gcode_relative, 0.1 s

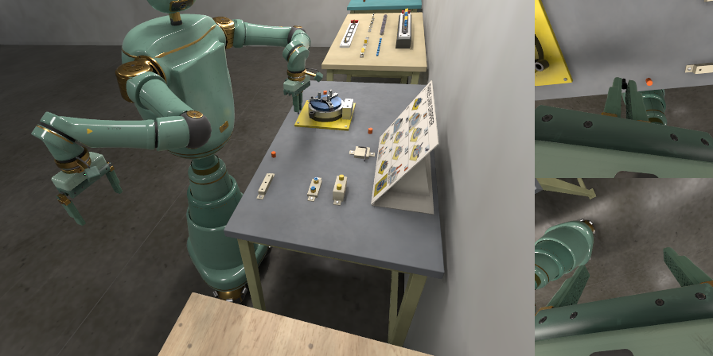R 162 -579 274, 0 0 -100, 0 -100 0, 110. L 392 165 194, 0 0 -100, -20 -98 0, 9. Base. Camera 855 -909 805, -40 67 -63, 89 44 -10

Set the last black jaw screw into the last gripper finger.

T2 G91 G1 X2.9 Y26.6 Z5.1 A0.5 B0.0 C9.3 S0.0
